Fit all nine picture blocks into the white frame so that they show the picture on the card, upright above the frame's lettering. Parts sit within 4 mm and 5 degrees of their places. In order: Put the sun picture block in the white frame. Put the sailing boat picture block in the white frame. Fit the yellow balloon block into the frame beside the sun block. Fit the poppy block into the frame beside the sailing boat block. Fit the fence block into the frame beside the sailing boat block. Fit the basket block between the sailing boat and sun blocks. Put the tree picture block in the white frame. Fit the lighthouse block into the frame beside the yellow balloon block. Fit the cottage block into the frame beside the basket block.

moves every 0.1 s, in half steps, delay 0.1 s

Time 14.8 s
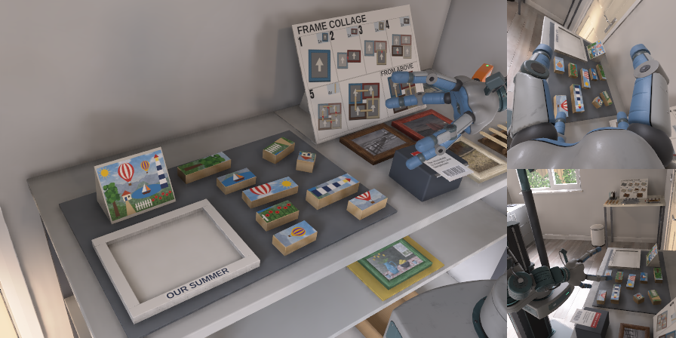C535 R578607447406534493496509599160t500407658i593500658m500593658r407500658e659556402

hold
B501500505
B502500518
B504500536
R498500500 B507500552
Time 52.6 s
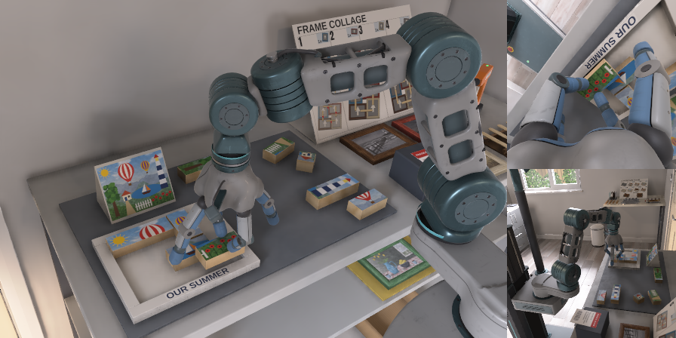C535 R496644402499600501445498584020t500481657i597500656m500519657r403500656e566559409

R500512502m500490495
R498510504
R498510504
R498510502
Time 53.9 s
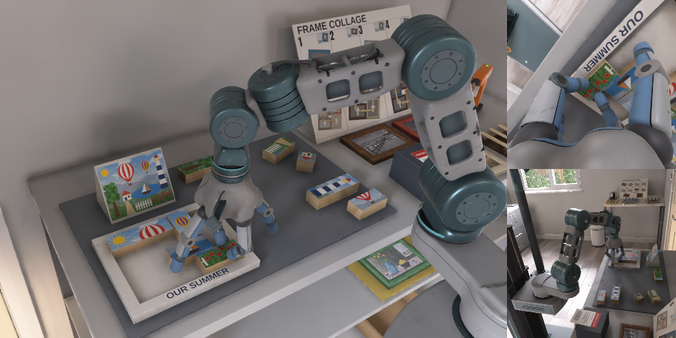C535 R496649403499600501445498584020t500481656i597500656m500520657r403500656e564560409

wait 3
R500498500t500504498i502500499m500491496r498500499
Rt500496500i512500494m500500498r489500494
R500494500t500487501i521500487m500511500r479500487
R500492500t500484501i520500487m500516501r480500487
R502490502i516500488m500515502r486500490
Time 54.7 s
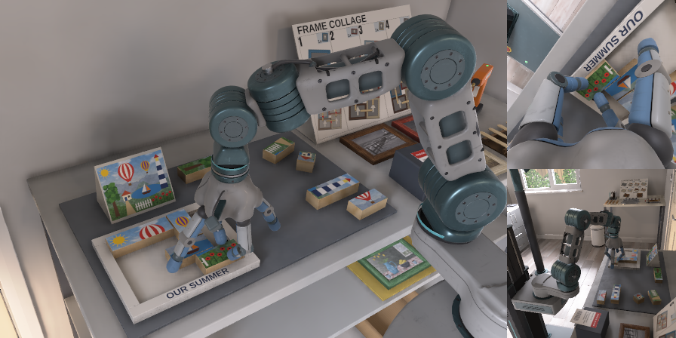C535 R496648403499600501445498584031t500474657i611500649m500524656r389500649e565560409

R503490508i510500492r490500492
R507486525500498500500
R513484544498494500500
R520484569498492500500
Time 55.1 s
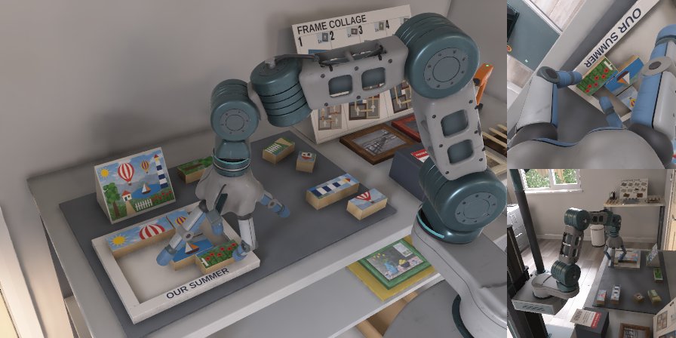C535 R496646405499600501445498583051t500464657i623500639m500535658r378500640e566559410

R526486590500490500500
R530490606500490498500
R533496615500488498500
R534500619500488498500
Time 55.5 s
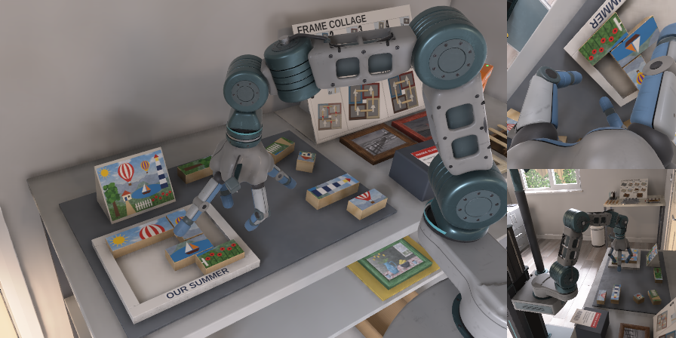C535 R501643422499600500439499579052t500464657i624500638m500535658r376500638e571558417

R534500619500488500500
R533498617500488500500
R535500617502488500500
R535502617502488500500
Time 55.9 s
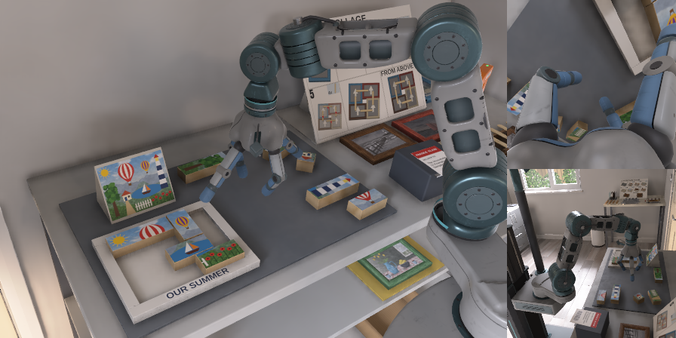C535 R509643450499600499431500573052t500464657i624500638m500535658r376500638e576560427

R534504619502488500500
R533506617500488498500
R531510612500490498500
R527512598502490500500
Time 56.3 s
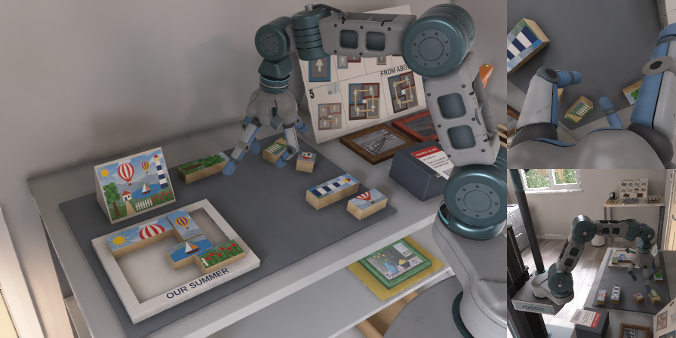C535 R516643472500600499426500567052t500464657i624500638m500535658r376500638e576563435

R523510579502492500500
R516506554502494500500
R510504533
R504502515
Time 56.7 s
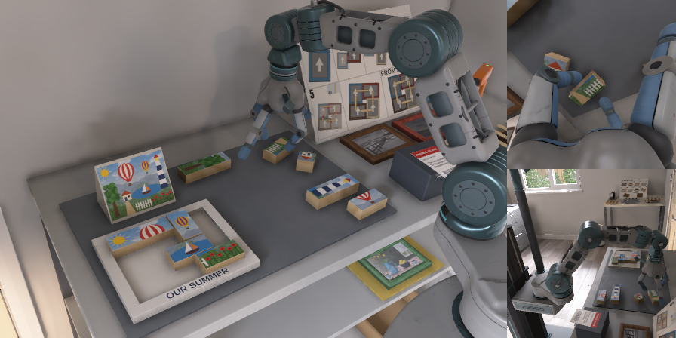C535 R521646490500600500421500562052t500464657i624500638m500535658r376500638e575568444

hold
R500500502500500500500
R500500500r499500499
hold
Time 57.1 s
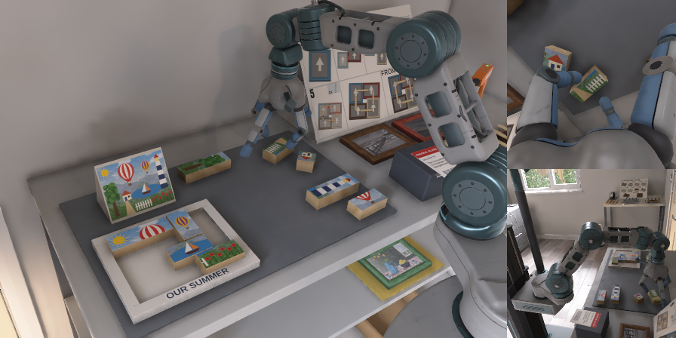C535 R521646491500600500421500562052t500464657i624500638m500535658r377500639e574568444

hold
R498512498t500512500m500488500
R496522498e500510504
R496524498t500512500m500487500e499512506
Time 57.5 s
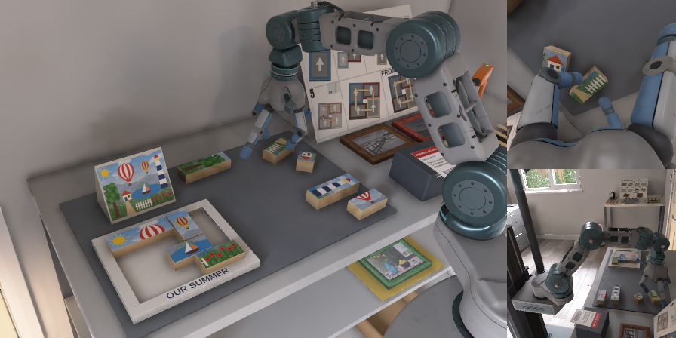C535 R521647491500600500421500562042t500470658i624500638m500531658r376500638e574568444

R500518500t500504500m500496499
R500510500t500504498i499500501m500493497r501500501
R500506500t500509496i496500503m500487494r504500504
Rt500512494i493500506m500481491r507500506
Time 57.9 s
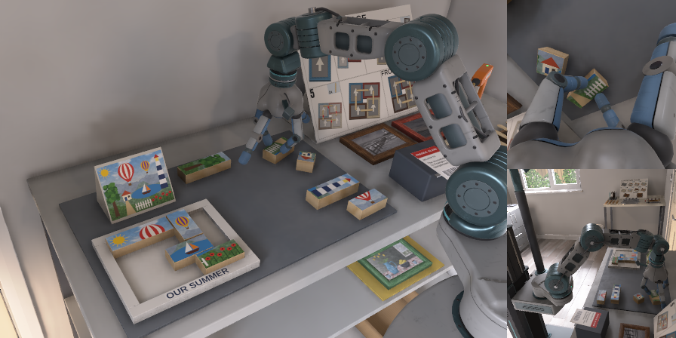C535 R521650491500600500421500562025t500478657i623500639m500522657r376500638e574570445

Rt500510496i493500506r507500506
Ri493500505r507500506
Ri493500505r507500505
R500502500i493500505r507500505
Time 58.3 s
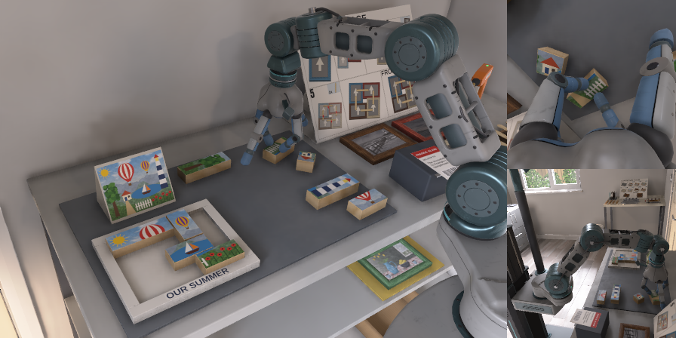C535 R521650491500600500421500562020t500480656i615500646m500519656r384500645e574570445

R500496500i493500505r507500505
R500490498500498500500i493500505r507500505
R499484494500496500500i493500504r506500504
R492474481500486500500r502500501
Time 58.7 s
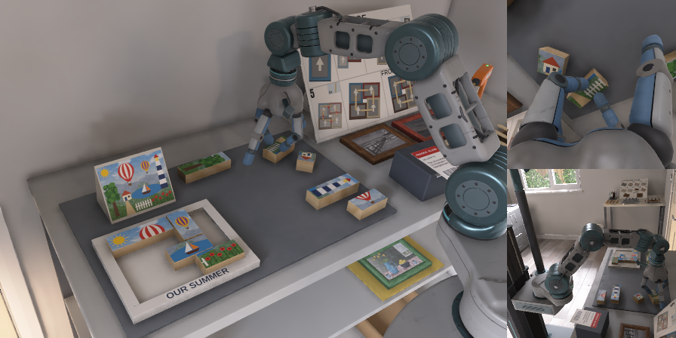C535 R521649491500600500421500561020t500480656i607500651m500519656r392500651e574570445

R486466466500472500500
R476464445500456500500i496500502r500500499
R470466430500442500500i495500502r503500501
R464470415500432500500r505500503
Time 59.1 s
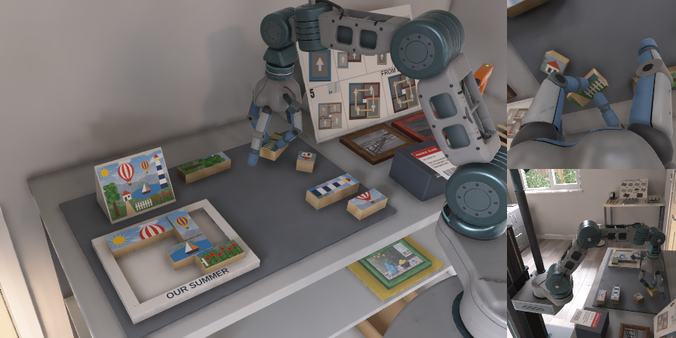C535 R516642480500600500406500535020t500480656i601500654m500519656r395500652e575566439

R462476409500426500500i496500502r507500504
R463484407500424500500
R463492407500424498500
R461496407500424498500
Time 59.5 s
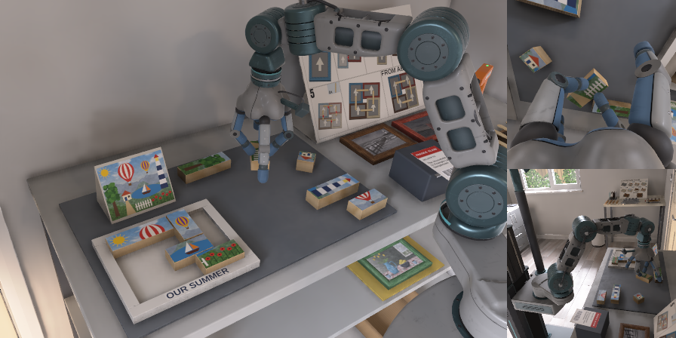C535 R508638461500600500402500481020t500480656i598500656m500519656r401500655e573563431

R459498405498424500500
R461498407498424500500
R463500407498424500500
R461500405500424500500
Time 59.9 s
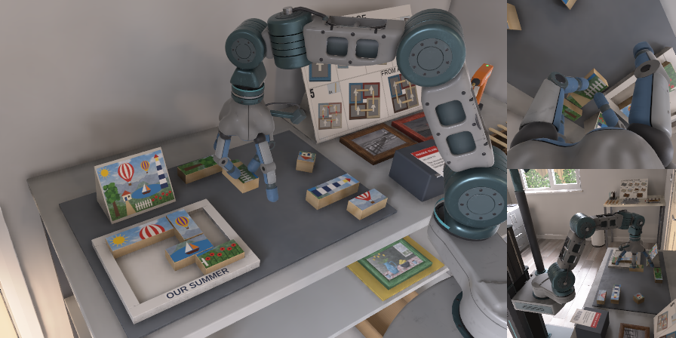C535 R500638441500600500427500432020t500480656i597500656m500519656r401500656e569562424

R461500405500424500500
R461500407500424500500
R461502407498424500500
R461504407498424502500e467512470
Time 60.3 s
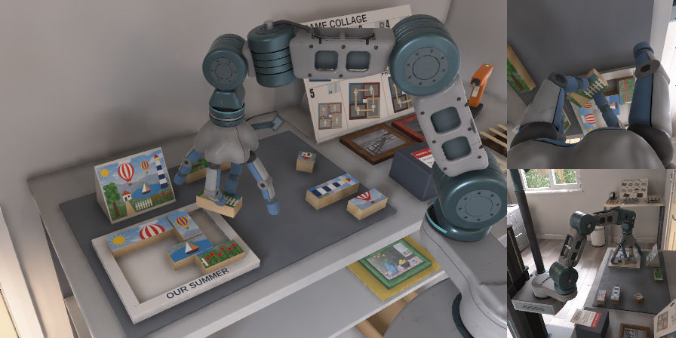C535 R493638424500600500468500405020t500480656i597500656m500519656r401500656e565563418

R463504407500424502500e466514466
R463504407500424500500e464516464
R462504409500426500500
R467506422500436502500
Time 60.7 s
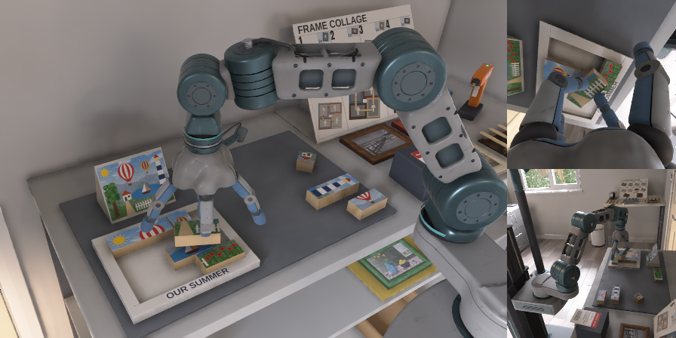C535 R485639404501600500523500403020t500480656i597500656m500519656r401500656e557565411

R475506437500450502500
R483502458500466500500
R489502475500478500500
R495500489
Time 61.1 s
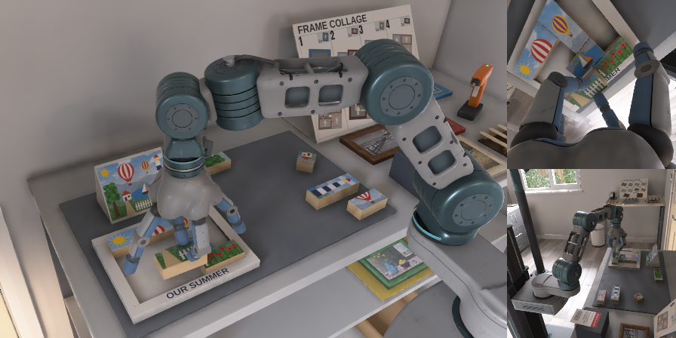C535 R480640392501600500553500415020t500480656i597500656m500519656r401500656e551568404

hold
hold
hold
R500502502t500509496m500486493
R498506502t500508496m500488494
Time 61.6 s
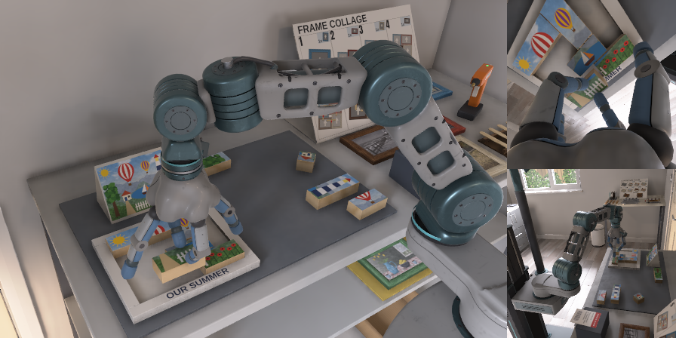C535 R479640391500600500555500417020t500480656i597500656m500519656r401500656e550568404

R498514502t500507497m500489495
R500520500500498500500t500506497m500490495
R502522502t500506498m500490496
R501522506m500491496
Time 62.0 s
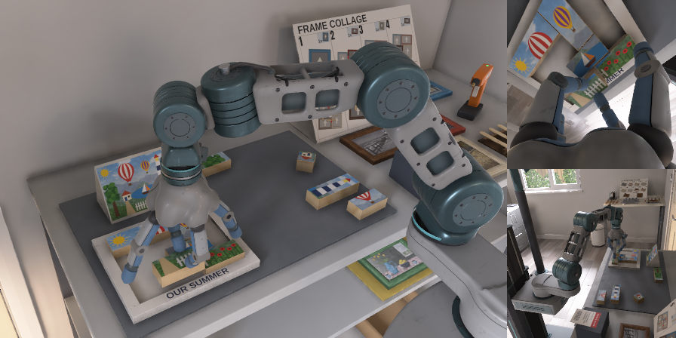C535 R479643391500600500556500417020t500480656i597500656m500519656r401500656e550568404

R501518506t500505498
R500516502
R500512498m500492496
R502510496
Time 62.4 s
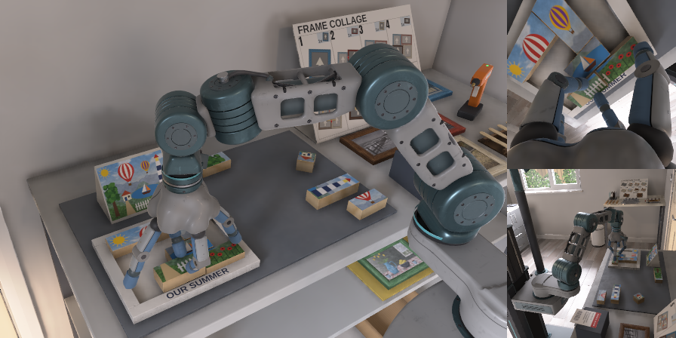C535 R479647392500600500556500417020t500480656i597500656m500519656r401500656e549569404

R502508498
R500506500
hold
R500502500
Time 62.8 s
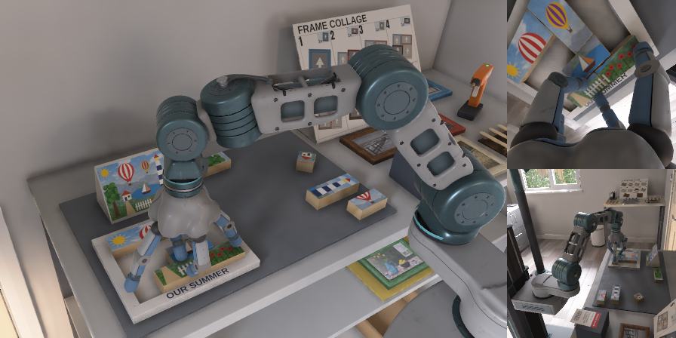C535 R479648392500600500556500417020t500480656i597500656m500519656r401500656e549570404

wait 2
Rt500503498i503500499m500494497r498500499
R500500500t500495500i513500493m500503499r488500493
R500496500t500487501i521500487m500513501r485500491
R500494500t500485502m500517502r480500486
R502492500500502500500t500488501i513500491m500514502r483500487
R506492503500506500500i508500493
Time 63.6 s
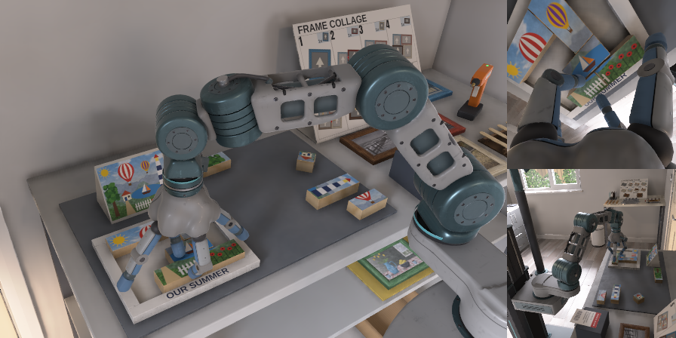C535 R479648392500600500556500417040t500470657i615500646m500528657r388500648e549569404

R517490510500518500500t500498500i506500494
R530488520500530500500
R547486530500548500500
R560488537500562500500
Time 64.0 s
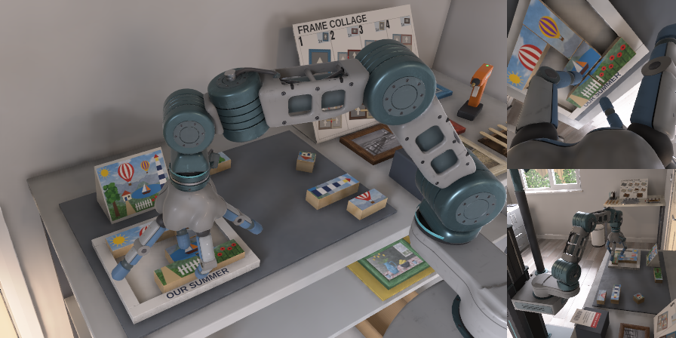C535 R483646394500600500546500411053t500464657i623500639m500536658r376500638e553567405

R573490545498574500500
R581490548498578500500
R585492550500580498500
R583496550500580498500
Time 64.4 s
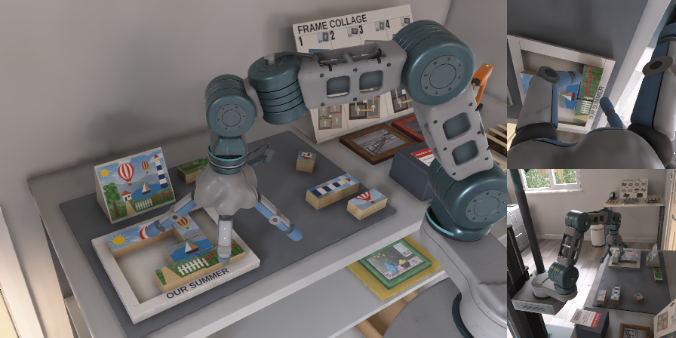C535 R497643403499600500496500400053t500464657i624500639m500536658r376500638e567561411

R583500550500580498500
R582500552498580498500
R583498550498580498500
R581498550500580498500
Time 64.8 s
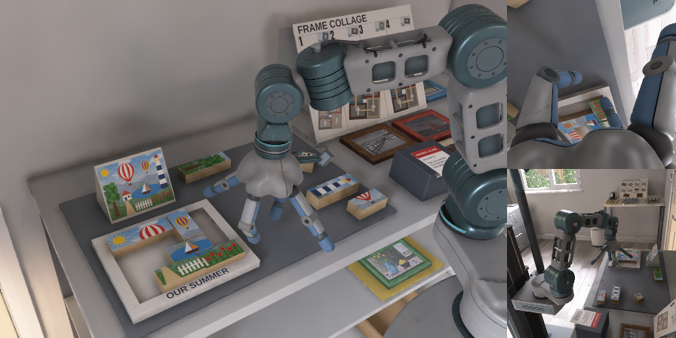C535 R515643413499600500442500419053t500464657i624500639m500536658r376500638e584556415

R583500550500580498500
R583500550500580498500
R582502552500580500500
R583502550500580500500
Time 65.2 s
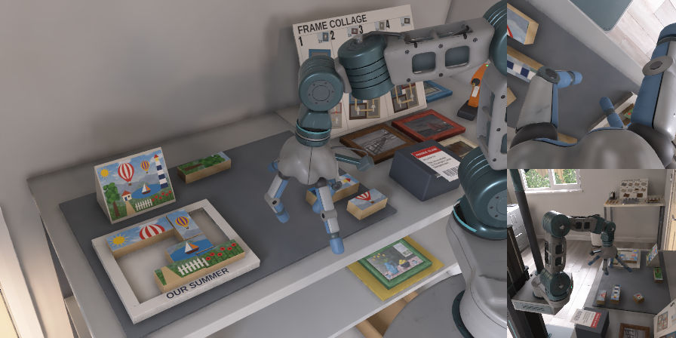C535 R532643424500600500406500465053t500464657i624500639m500536658r376500638e600554417

R583504550498582498500
R581506550498580498500
R581508550500580498500
R579508548500578498500
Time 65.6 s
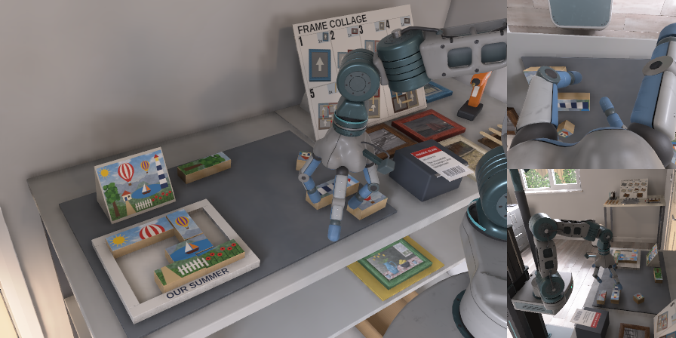C535 R551644436500600500405500530053t500464657i624500639m500536658r376500638e617552416

R568508540500568498500
R555508533500556500500
R538504523500538500500
R522502515500524500500
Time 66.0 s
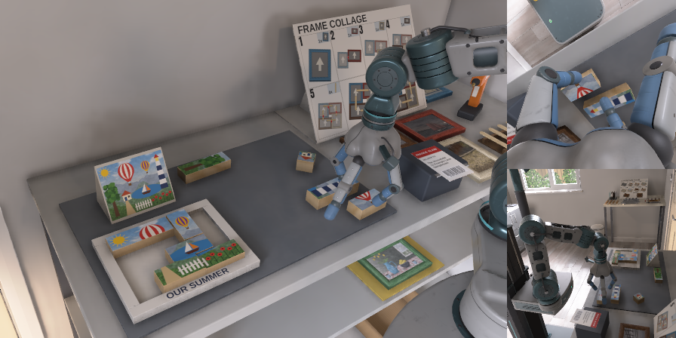C535 R564646443500600500426500567053t500464657i624500639m500536658r376500638e624552414

R509502507
hold
hold
hold
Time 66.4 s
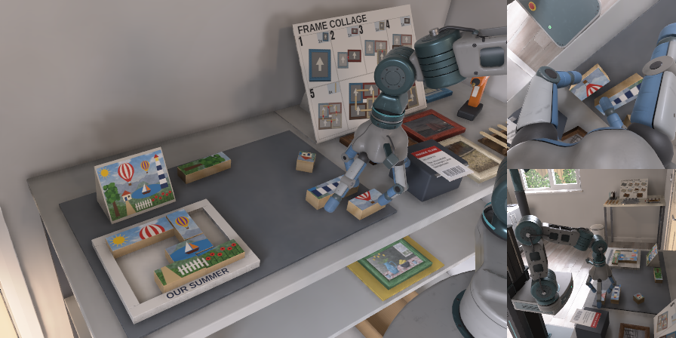C535 R567646445500600500434500575053t500464657i624500639m500536658r376500638e625552414

R498510498t500512500m500488500
R500520498
R500522498t500512500m500488500
R500518500t500509500m500491500
R500512500t500504499m500494498r501500501
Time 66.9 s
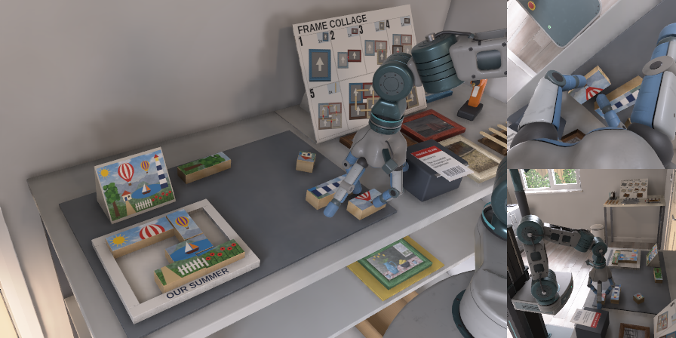C535 R567650445500600500433500575029t500476658i624500639m500524658r376500638e624552415

R500506500t500508496i497500503m500487494r503500503
Rt500513493i493500506m500480490r507500506
R500506500500500498500i493500506r507500506
Rt500511495i493500506r507500506
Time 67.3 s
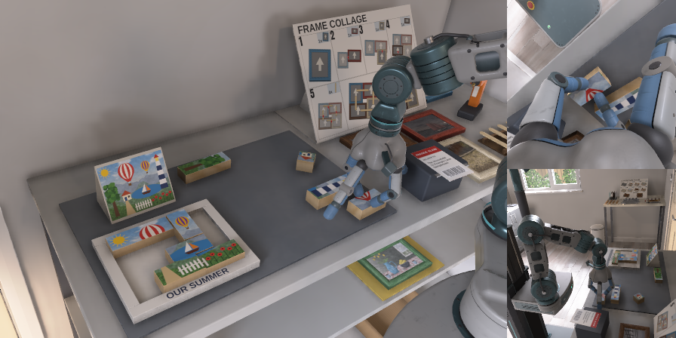C535 R567650445500600500433500575021t500480656i620500642m500520656r380500642e624552415

Ri493500505r507500505
R500502500i493500505r507500505
R500498500i493500505r507500505
R498490500500500500500i493500505r507500505
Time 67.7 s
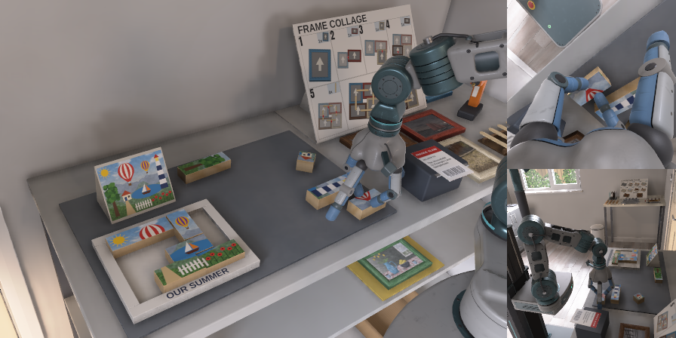C535 R567650445500600500433500575021t500480656i613500648m500520656r387500648e623552415

R492480497
R475468491
R454460482500502500500i502500499r498500499
R427460473500504500500
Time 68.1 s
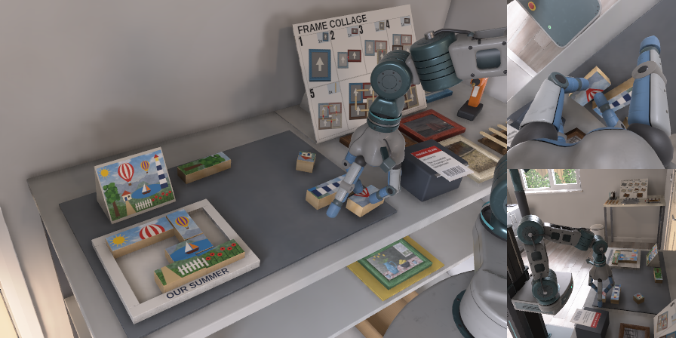C535 R563645443500600500434500575020t500481656i606500652m500520656r394500652e623552415

R405464465
R390474459500504500500
R382482456500504500500
R381492454500504500500
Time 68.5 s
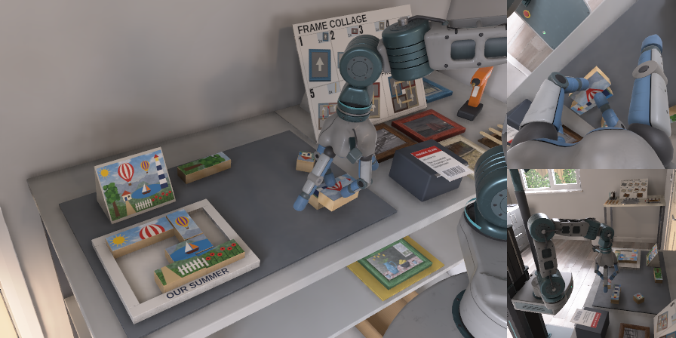C535 R546639437500600500436500576020t500481656i609500651m500520656r391500651e612552417

R379498453500504500500
R381500454500504502500
R380500456500504502500
R380500456500504502500
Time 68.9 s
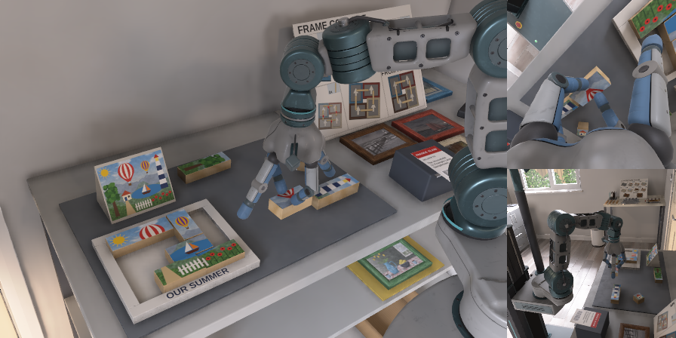C535 R521638427501600500438501579020t500481656i609500651m500520656r391500650e590554418

R380502456500504502500
R381502454500504502500
R380504456500504502500e392540479
R380506456502504502500e392546473
